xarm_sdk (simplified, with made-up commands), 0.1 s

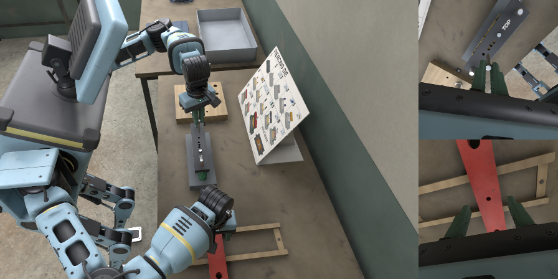R 496 -340 895, 0 0 -100, -100 0 0, 66. L 483 19 1047, 0 1 -100, -91 -40 -1, 10. Base. Camera 446 -709 1757, 7 66 -75, 99 -11 -1
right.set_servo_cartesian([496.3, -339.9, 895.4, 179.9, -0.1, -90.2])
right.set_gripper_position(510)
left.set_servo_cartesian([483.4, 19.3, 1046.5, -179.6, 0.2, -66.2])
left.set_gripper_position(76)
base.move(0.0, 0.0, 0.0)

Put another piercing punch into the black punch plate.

right.set_servo_cartesian([496.4, -339.3, 895.2, 179.9, -0.1, -90.2])
left.set_servo_cartesian([480.1, -0.4, 1014.5, -179.6, 0.2, -69.7])
left.set_gripper_position(0)
